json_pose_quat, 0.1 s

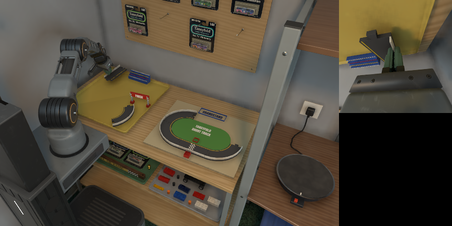R 655 280 69, 37 -1 -93, 4 100 0, 2. Base. Camera -428 -750 975, 66 37 -65, 49 -87 0
{"arm": {"position": [0.655, 0.280, 0.069], "rotation": [0.191, 0.017, 0.981, -0.004], "gripper": 0.002}, "base": [0.000, 0.000, 0.000]}

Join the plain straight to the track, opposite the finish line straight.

{"arm": {"position": [0.654, 0.257, 0.086], "rotation": [0.191, 0.044, 0.981, -0.009], "gripper": 0.003}}
